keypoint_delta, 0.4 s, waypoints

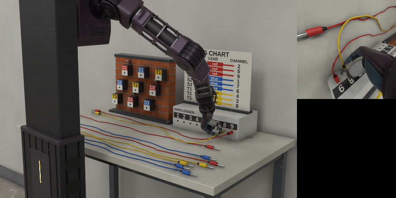R 291 523 1729, 76 62 19, -61 60 52, 9, tips 13 24 104, 13 55 106, 6 37 57, -8 34 51, -18 33 47. Base. Camera 561, 0 22 98, 100 0 0

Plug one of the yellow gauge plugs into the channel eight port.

R494501496499502499505497495t500500500i500500500m500500505r500500503l500500501 B500500501
